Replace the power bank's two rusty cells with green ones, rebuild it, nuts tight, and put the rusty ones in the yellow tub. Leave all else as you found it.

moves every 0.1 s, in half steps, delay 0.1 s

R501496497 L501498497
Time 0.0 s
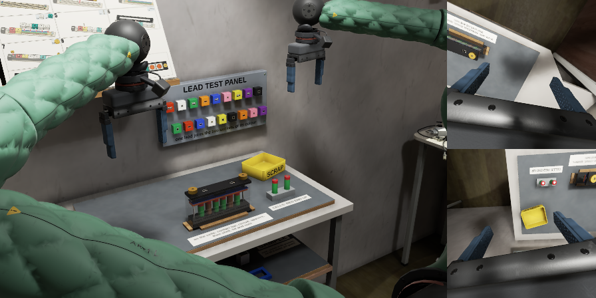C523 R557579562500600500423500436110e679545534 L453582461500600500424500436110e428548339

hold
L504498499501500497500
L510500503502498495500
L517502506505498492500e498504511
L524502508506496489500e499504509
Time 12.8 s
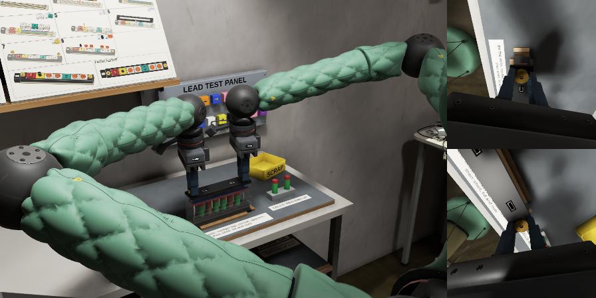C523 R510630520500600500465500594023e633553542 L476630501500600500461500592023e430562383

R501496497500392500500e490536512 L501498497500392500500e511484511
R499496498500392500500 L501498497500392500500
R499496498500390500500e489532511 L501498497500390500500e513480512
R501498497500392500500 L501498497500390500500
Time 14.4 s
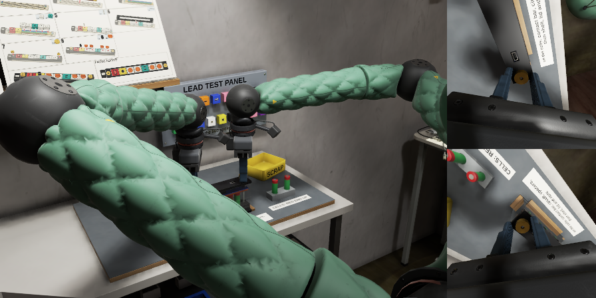C523 R510630520500600500495500400033e633570547 L477630501500600500499500400033e441539384

L501496497
hold
hold
R501496497500544500500 L501498497500544500500
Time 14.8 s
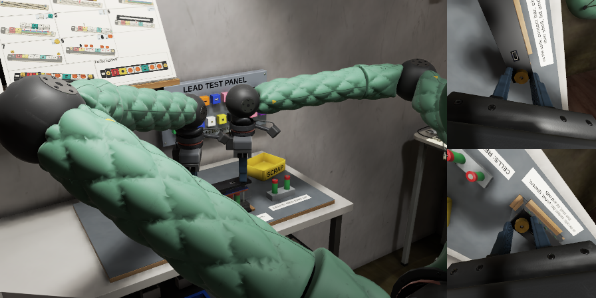C523 R510630520500600500494500400033e633570547 L477630501500600500499500400033e441539384

R501496497500588500500e490492497 L501496497500588500500e480544510
R499498498500606500500 L499498498500608500500
R499498498500606500500e490486495 L499496498500606500500e482544509
R501498497500608500500 L501498497500608500500
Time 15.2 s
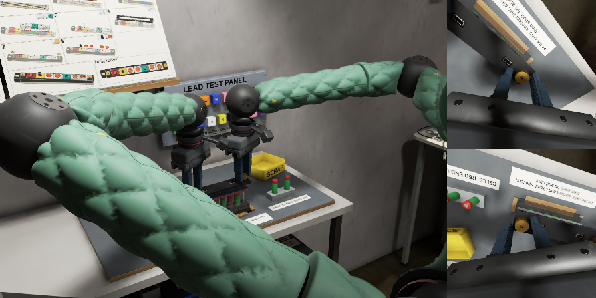C523 R510630520500600500439500421033e633568547 L476630501500600500442500418033e438544384

R501496497500608500500e490484495 L501496497500608500500e485542510
R501496497500606500500 L501498497500606500500
R501496497500604500500e489484494 L499498498500604500500e487538511
R501496497500608500500 L499498498500608500500
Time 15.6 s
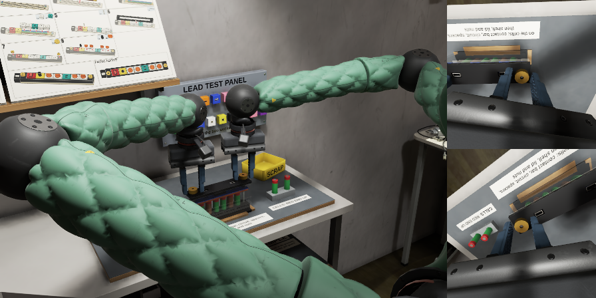C523 R510630520500600500401500487033e633563545 L477630501500600500401500483033e434552383

R501498497500608500500e489484494 L502496499500608500500e490536512
R501496497500606500500 L501498497500606500500
R501496497500606500500e488482492 L501498497500606500500e492534512
R499498498500608500500 L501498497500608500500
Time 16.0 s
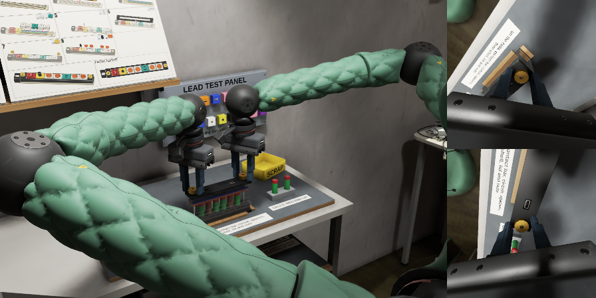C523 R510630520500600500427500569033e633557543 L477630501500600500425500566033e431559383

R499496498500608500500e486478492 L501496497500608500500e494532513
R501498497500608500500 L501498497500608500500
R501496497501608502500e488476490 L499498498500608500500e494530513
R501498497500608500500 L501498497500608500500
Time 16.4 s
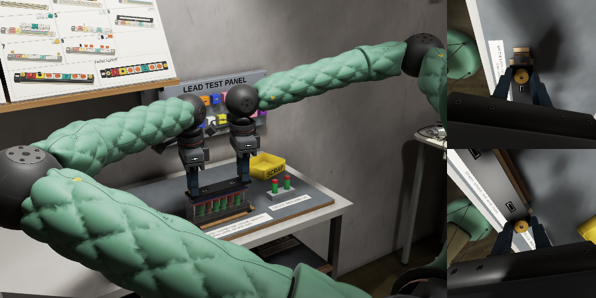C523 R510630520500600500488500599033e633552542 L477630501500600500485500599033e430563383

R501494497500606500500 L502496499501606502500e496530512
R502498499500606500500e484476487 L502498499500606500500
R502496499500606500500 L502498499500606500500e498526511
R501496497500606500500 L501496497500606500500
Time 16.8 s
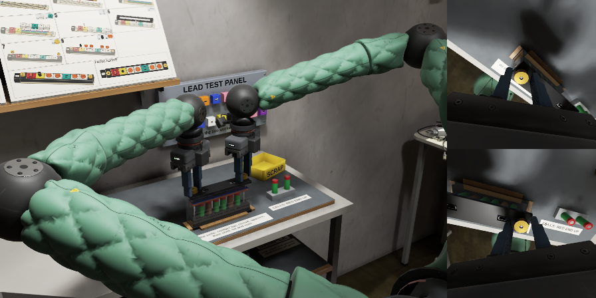C523 R510630520500600500562500579033e632545539 L476630501500600500559500581033e429568384

R499496498500608500500 L501496497500608500500e498526511
R501498497500606500500e478470483 L501498497500606500500
R501496497500600500500 L502496499500600500500
R501496497500564500500 L501498497500564500500
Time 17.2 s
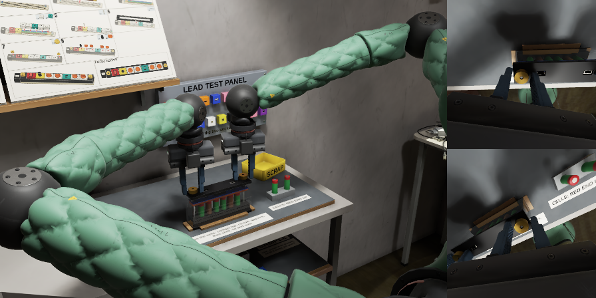C523 R510630520500600500599500512033e631538535 L476630501500600500599500516033e428572384

R500498500500524500500 L501498497500524500500
R502498499
R502498499500500500487 L502498499500500500487
hold
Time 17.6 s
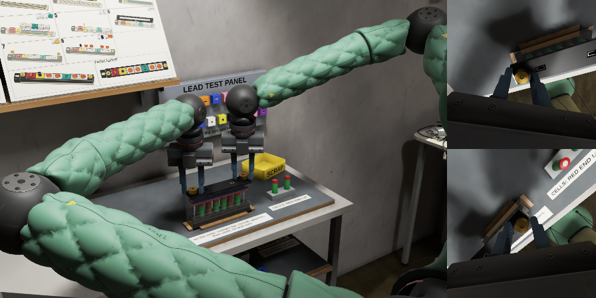C523 R510630520500600500600500493033e630535533 L476630501500600500600500497033e427574384

R501496497
hold
R501496497500492500500 L502496499500492500500
R501496497500456500495 L502496499500456500495e504498509
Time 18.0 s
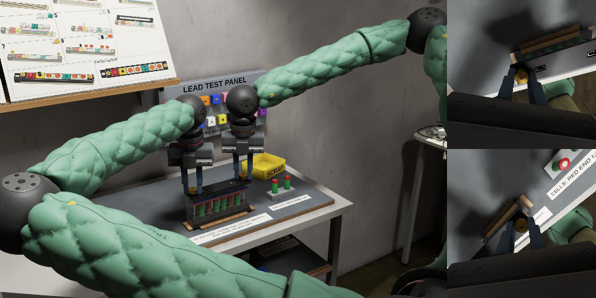C523 R510630520500600500600500494023e630535533 L476630501500600500600500497023e427574384

R501496497500416500500 L502496499500416500500
R501496497500396500500e493544522 L502496499501396502500e505488507
R501496497500394500500 L501496497501394502500
R501496497500392500500 L501496497503392501500e507486506
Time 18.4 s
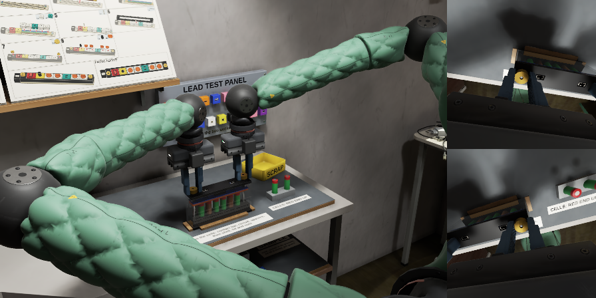C523 R510630520500600500585500552022e631540536 L476630501500600500583500555023e428571384

R499496498500392500500 L501496497500394500500
R499496498500392500500e492542518 L501496497500392500500e508484510
R501496497500394500500 L502496499500392500500
R500496496501392502500e493538516 L501496497500392500500e508484510
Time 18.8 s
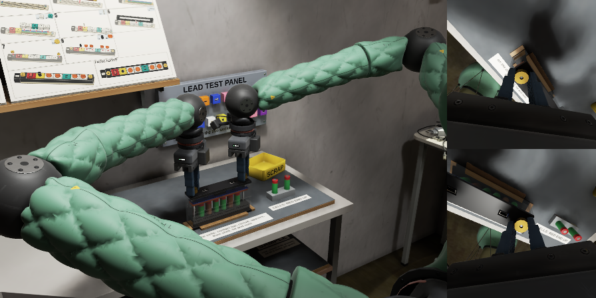C523 R510630520501600500523500597022e632548540 L476630501500600500519500598023e429567383

R499496498501392502500 L501496497500392500500
R499496498500390500500e491536514 L501496497500390500500e511482511
R501496497500392500500 L500496500500394500500
R500496496500394500500e490534512 L501496497500394500500e511482511
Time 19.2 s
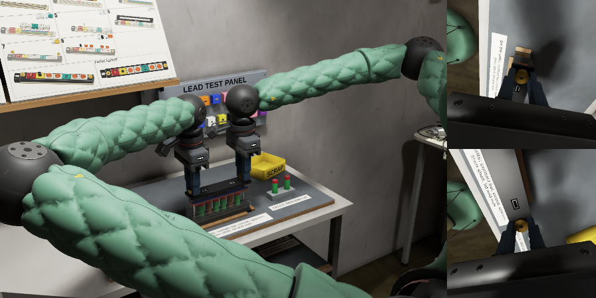C523 R510630520500600500438500579022e633556543 L476630501500600500436500577023e431560383

R500496496500392500500 L501496497501390502500
R500496496500390500500e489534511 L501496497501390502500e513480512
R501496497498392501500 L499496498500392500500e513480512
R501496497497392499500 L499496498502392499500
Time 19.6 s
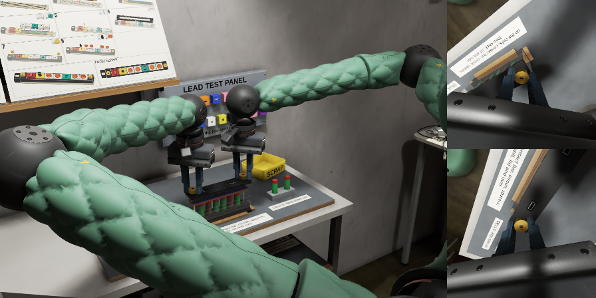C523 R510630520500600501402500521022e633560545 L477630501500600500402500517023e433556383

R501496497499390498500e488530509 L501496497500392500500e513478512
R501498497500394500500 L501496497500394500500
R501496497500390500500e488528507 L501496497501390502500e517474515
R501496497500392500500 L501496497501390502500e518474514
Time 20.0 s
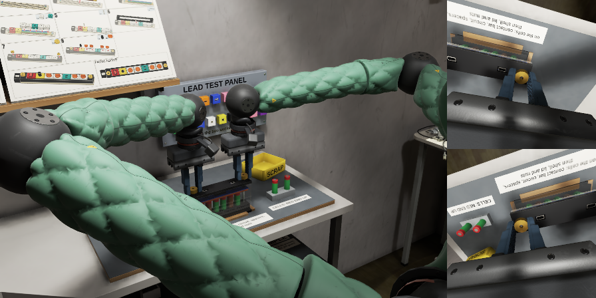C523 R510630520500600500417500445022e633565546 L476630501500600500419500441022e435549383

R501496497500392500500 L501496497500392500500e521472515
R501496497500392500500 L500496500500392500500
R501496497500400500511e490526506 L500496500500400500511e520476518
R501496497500436500500 L501496497501436502500
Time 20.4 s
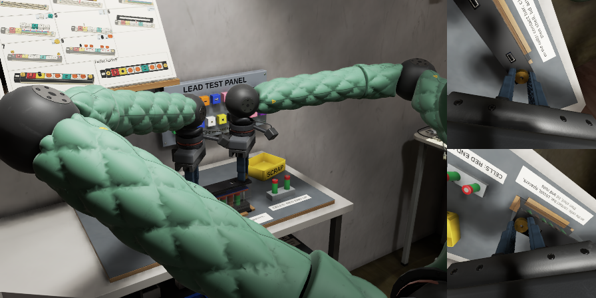C523 R510630520500600500489500401022e633571548 L476630501500600500494500400026e440540384

R501496497500476500500 L501496497501476502500
hold
hold
hold
R501498497
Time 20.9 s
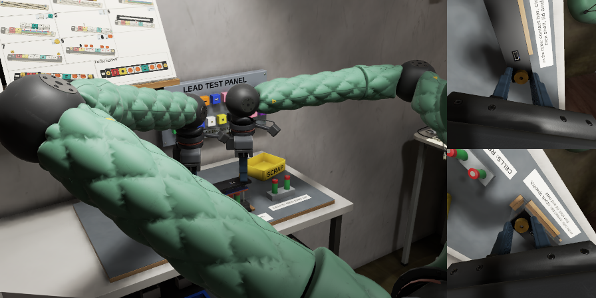C523 R510630520500600500500500400033e633571548 L477630501500600500504500400033e441538384

hold
L500496496
hold
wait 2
R501498497500544500500 L501498497500544500500
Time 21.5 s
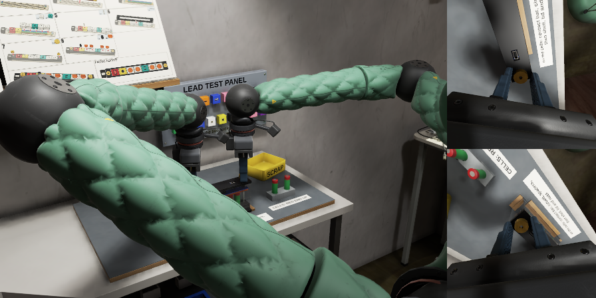C523 R510630520500600500500500400033e633571548 L476630500500600500504500400033e441538384

R501498497500588500500e492490497 L501496497500588500500e481544512
R499496498500608500500 L499498498500608500500
R499494498500610500500e492484495 L499496498500610500500e481546512
R499496498500608500500 L501498497498608501500
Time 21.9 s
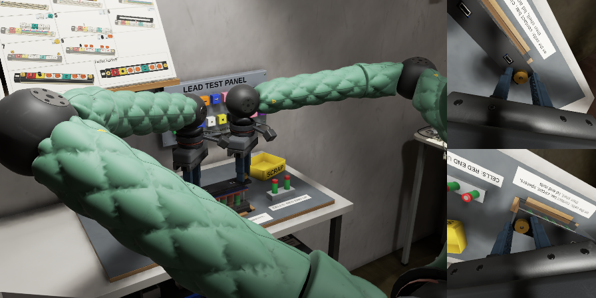C523 R510630520500600500442500418033e633567547 L476630500500600500446500416033e437546383

R501496497500608500500e490484495 L502496499500608500500e487540511
R501498497500606500500 L501498497500606500500
R501496497500608500500e489484494 L499498498500610500500e487542511
R501496497500606500500 L499498498500606500500
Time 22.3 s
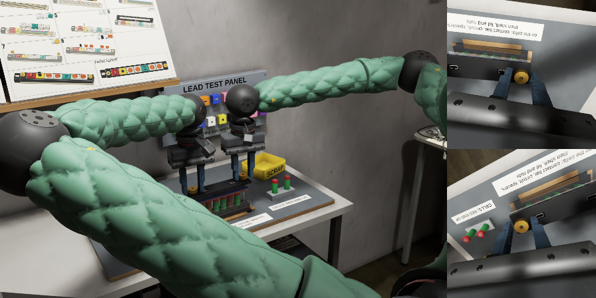C523 R510630520500600500403500475033e633564546 L476630501500600500404500471033e434551383

R501496497500608500500e489482494 L502496499500606500500e490538512
R501498497500608500500 L501498497498608501500
R500496500502606499500 L501498497500608500500e492534514
R500498500500606500500 L501498497500606500500
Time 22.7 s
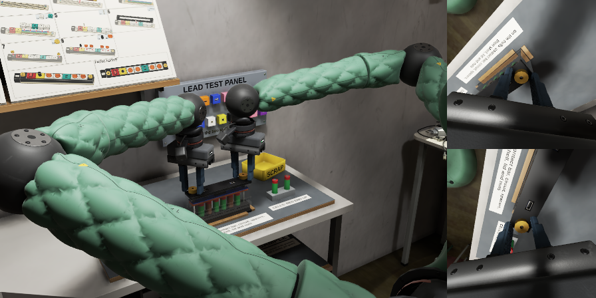C523 R510630519500600500414500551033e633558544 L476630501500600500412500548033e432558383

R499496498500610500500e488478490 L501496497500608500500e492534512
R501498497500608500500 L501498497500608500500
R501496497500606500500e486476491 L499496498500606500500e495532510
R501496497500606500500 L500498500500606500500
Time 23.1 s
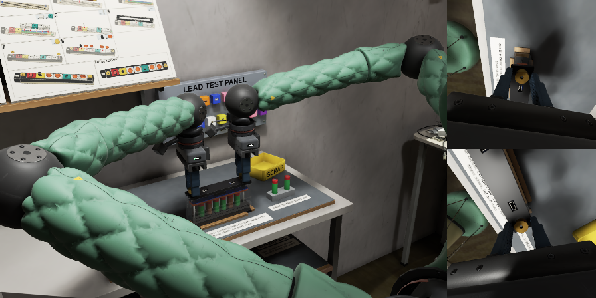C523 R510630520500600500477500597033e633553542 L476630501500600500473500596033e430564383

R501496497500606500500 L502496499500606500500e496528512
R502498499502608499500 L503500497500608500500
R501496497502606499500e482472486 L502496499500608500500e497526510
R501496497500608500500 L501498497500608500500
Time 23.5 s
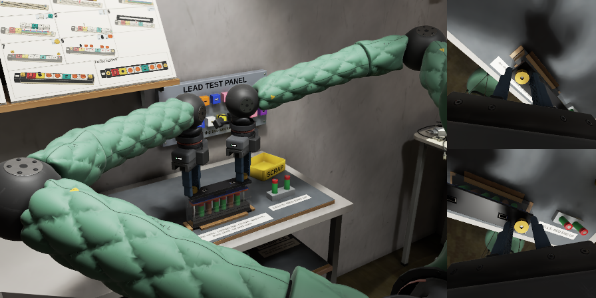C523 R510630520500600500561500579033e632544538 L476630501500600500558500582033e428569384

R501496497500608500500e481472484 L501498497500608500500e498526511
R501498497500606500500 L502498499500606500500
R499496498500602500500e478470483 L500496500500602500500e500522511
R502498499500564500500 L501498497500564500500
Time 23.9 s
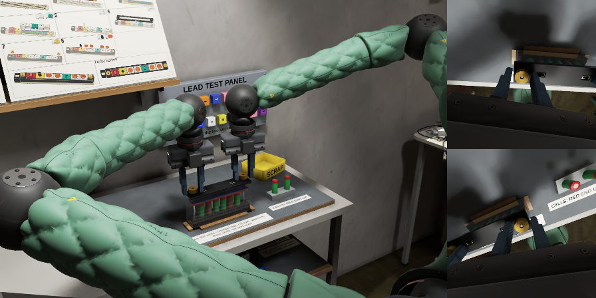C523 R510630520500600500598500522033e631538535 L476630501500600500597500525033e428573384

R502496499500524500500 L501496497500522500500
R502498499500504500500 L502498499500504500500
R502496499500500500487 L502496499500500500487
hold
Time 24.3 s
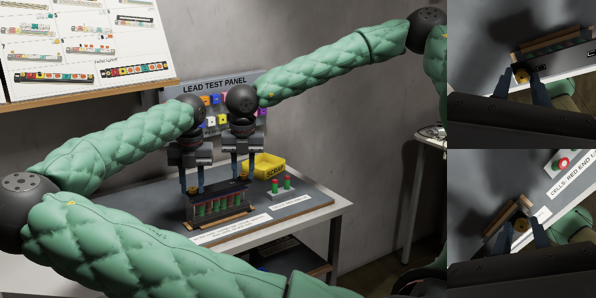C523 R510630520500600500600500493033e630535533 L476630501500600500600500497033e427574384

L501496497
hold
R501498497500492500500 L501498497500492500500
R501498497500454500497 L501498497500456500496
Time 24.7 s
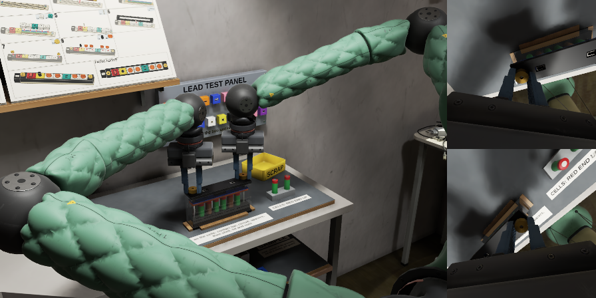C523 R510630520500600500600500493022e630535533 L476630501500600500600500497022e427574384

R501498497500416500500 L499498498500416500500e505494507
R501498497500396500500e496546523 L500498500500396500500
R501496497500390500500 L499498498501390502500
R501496497501392502500 L499498498501392502500e505490509
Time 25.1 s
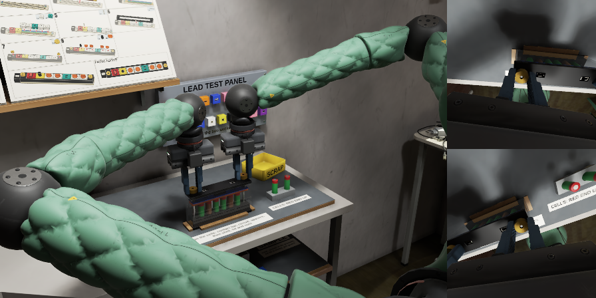C523 R510630520500600500590500543022e631541536 L476630501500600499589500546022e428571384

R501498497501392502500 L499498498501392502500e507484508
R501498497500392500500 L499498498501390502500
R501498497500392500500e491540516 L499498498501390502500e508486510
R499498498500392500500 L499498498500392500500
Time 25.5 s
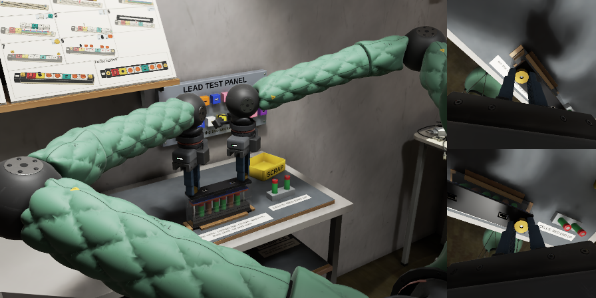C523 R510630520500600500533500594022e632548540 L477630501500600500529500596022e429567383

R501498497500392500500e491538514 L499498498500392500500e508482510
R501498497500390500500 L499498498500390500500
R501496497500390500500e490536512 L499498498500388500500e510480509
R501498497500390500500 L499498496500388500500
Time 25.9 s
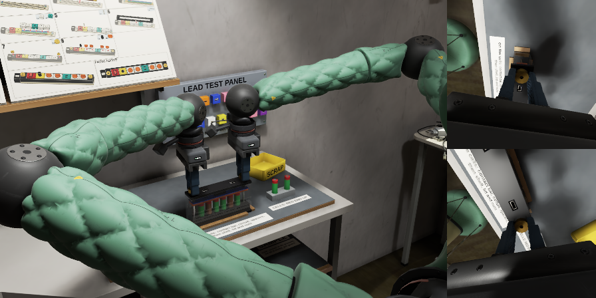C523 R510630520500600500446500584022e633556543 L476630501500600500444500583022e431561383

R501498497500392500500e489534511 L499498496500392500500e512478510
R501498497500392500500 L499498496500392500500
R501498497500394500500e488532509 L500498496498392501500
R501496497500394500500 L500498496498392501500
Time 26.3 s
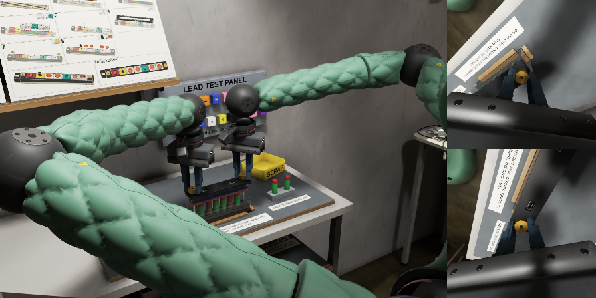C523 R510630520500600500405500530022e633560545 L476630501500600500404500527022e432556383

R502498499500390500500e490530508 L501496497500390500500e516476513
R502498499500390500500 L501498497500390500500
R501498497500392500500 L500498496500392500500e516474513
R499498498500394500500 L500498496500392500500
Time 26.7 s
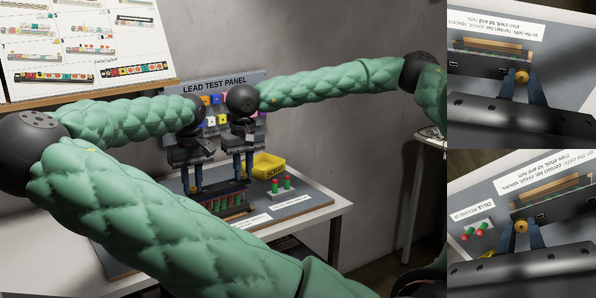C523 R510630520500600500412500453022e633565546 L476630501500600500414500449022e435550383

R499498498500392500500e487526505 L501496497500392500500e518474514
R501498497500392500500 L501496497500392500500
R501498497500400500511 L501496497500400500511e522474517
R501498497500436500500 L501496497498438501500
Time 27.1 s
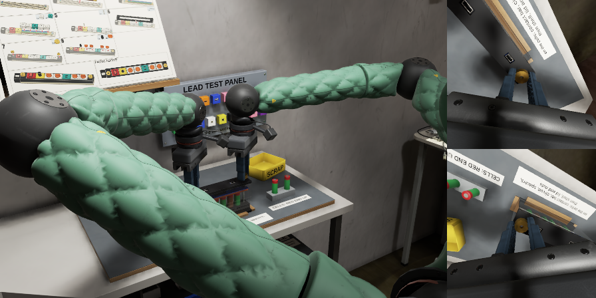C523 R510630520500600500472500404022e633570547 L476630501500600500476500403022e439543383

L501496497498478501500
hold
R499496498
hold
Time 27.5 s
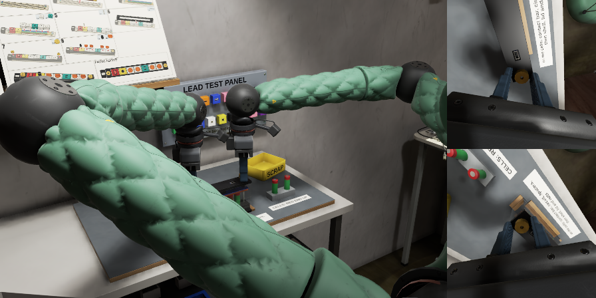C523 R510630520500600500500500400033e633572548 L476629501500600499504499400033e441539384

hold
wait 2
R501498497502544499500e493494498 L501498497502544499500
R501498497502588499500 L501498497502588499500
R499496496500608500500e492486495 L499498496500608500500e478550510
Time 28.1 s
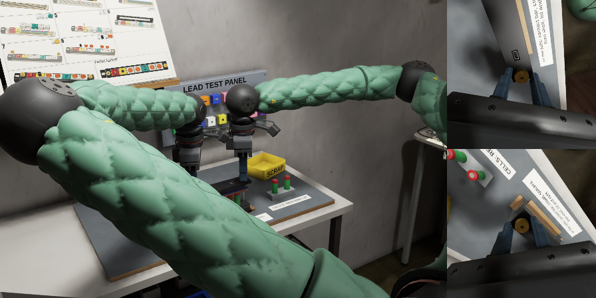C523 R510630520500600500489500401033e633571548 L477629501500600500493500400033e440540384

R499496496500610500500 L499498498500610500500
R499496498501610502500e492486495 L502496499500610500500e483542513
R501496497500606500500 L501498497500606500500
R501496497500606500500e490484495 L501496497500606500500e487538511
